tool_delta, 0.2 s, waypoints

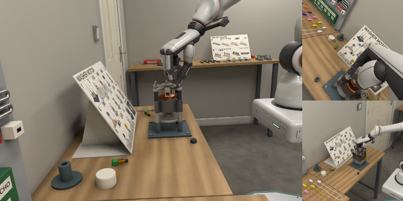R 86 170 833, -4 100 -3, -94 -5 -33, 0, tips 12 64 172, 26 76 177, 9 64 89, -14 61 79, -31 60 72. Base. Camera 1165, -2 27 96, 100 6 0

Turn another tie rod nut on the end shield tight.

R502498501500500500500t500499500i501500500m500500500r500500500l501500500 B500500500
